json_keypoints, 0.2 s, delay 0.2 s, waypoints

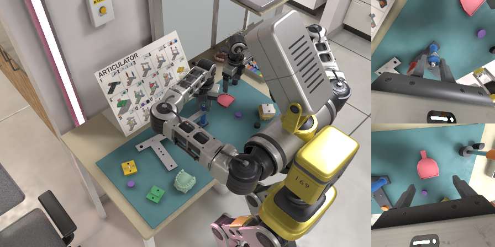R 462 -214 116, 0 0 -100, 17 -99 0, 94. L 440 -19 123, 0 0 -100, -82 -57 0, 33. Base. Camera -203 657 1138, 48 -43 -77, -67 -74 -1
{"right": {"points": [461.8, -213.5, 235.9, 452.1, -157.7, 115.8, 471.4, -269.6, 115.9]}, "left": {"points": [439.3, -19.0, 242.6, 417.7, -33.7, 122.5, 461.5, -3.6, 122.7]}, "base": [0.0, 0.0, 0.000]}

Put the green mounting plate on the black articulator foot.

{"right": {"points": [462.4, -214.1, 235.6, 452.8, -158.3, 115.6, 472.0, -270.2, 115.7]}, "left": {"points": [439.0, -19.4, 243.2, 426.8, -42.5, 123.1, 451.4, 4.6, 123.3]}}
